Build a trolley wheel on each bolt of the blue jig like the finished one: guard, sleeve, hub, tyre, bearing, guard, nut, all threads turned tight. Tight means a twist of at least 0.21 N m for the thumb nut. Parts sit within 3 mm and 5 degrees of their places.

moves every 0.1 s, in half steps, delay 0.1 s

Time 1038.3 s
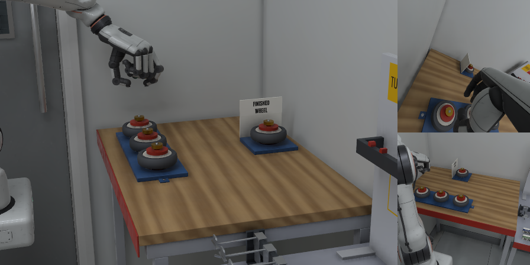C518 R453615702504600500599496486019t524538655i524595656m509562605r486557594l469555584e359537618

hold
hold
hold
hold
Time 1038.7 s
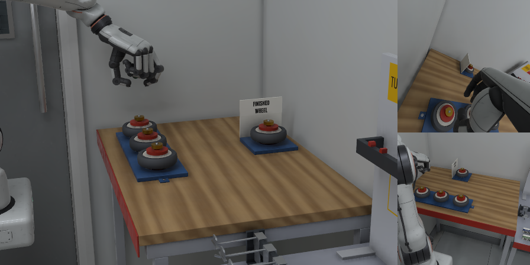C518 R453615702504600500599496486019t524538655i524595656m509562605r486557594l469555584e359537618

done
